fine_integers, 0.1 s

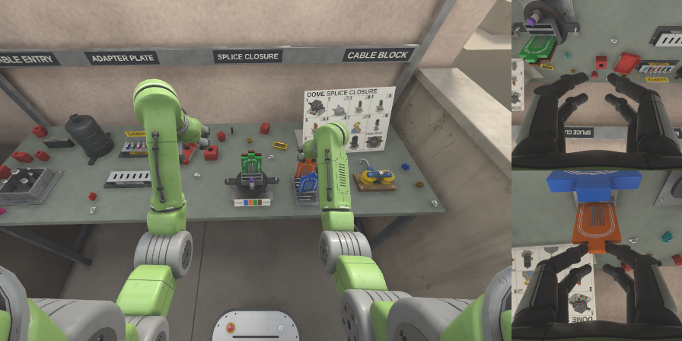R 684 -213 956, 50 1 -87, -2 100 0, 22, tips 18 -18 146, 18 19 146, -18 17 146, -18 -16 146. L 584 188 1132, 50 0 -87, 0 100 0, 29, tips 18 23 147, 18 -22 146, -18 -22 146, -18 22 146. Base. Head 0 52. Camera 109 0 1598, 61 0 -79, 0 -100 0
68414,-21339,95573,-239,26164,73,2168,1833,-1841,14636,1842,1927,14643,-1842,1669,14635,-1842,-1623,14637,58368,18838,113227,-17,26202,48,2880,1842,2262,14675,1842,-2218,14641,-1842,-2179,14648,-1842,2168,14646,0,0,0,-5,9086

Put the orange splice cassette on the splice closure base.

68417,-21340,95564,-240,26165,73,2405,1833,-1969,14620,1842,2055,14625,-1842,1269,14635,-1842,-1223,14637,58377,18826,113225,-19,26202,45,2869,1842,2269,14673,1842,-2269,14708,-1842,-2210,14657,-1842,2199,14655,-3,2,0,2,9086
